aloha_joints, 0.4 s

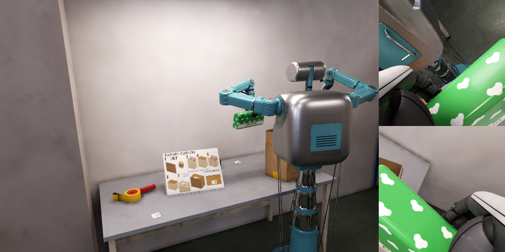R joints 100 69 -66 108 91 -107 42, 388 -356 1332, -34 3 -94, 94 -6 -34, 54, tips 15 12 124, 21 80 125, 3 81 125. L joints 104 49 -83 105 120 -105 -92, 378 239 1282, 31 15 -94, 85 41 35, 54, tips 14 -13 124, 21 -82 125, 4 -83 125. Torso joints 479. Base. Camera -1426 875 1607, 97 -10 -21, -11 -99 -5
[1.823, 0.855, -1.456, 1.827, 2.088, -1.833, -1.611, 0.56, 0.014, -0.013, 0.124, 0.021, -0.082, 0.125, 0.004, -0.083, 0.125, 1.751, 1.206, -1.157, 1.881, 1.592, -1.860, 0.732, 0.56, 0.015, 0.012, 0.124, 0.021, 0.080, 0.125, 0.003, 0.081, 0.125, 0.479, 0.000, 0.000, 0.000]

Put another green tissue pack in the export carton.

[1.825, 0.597, -1.476, 1.738, 2.069, -1.733, -1.465, 0.41, 0.017, -0.040, 0.119, 0.020, -0.063, 0.123, 0.005, -0.072, 0.123, 1.752, 1.206, -1.156, 1.881, 1.593, -1.863, 0.733, 0.40, 0.017, 0.039, 0.119, 0.021, 0.062, 0.122, 0.004, 0.069, 0.122, 0.479, 0.000, 0.000, 0.000]
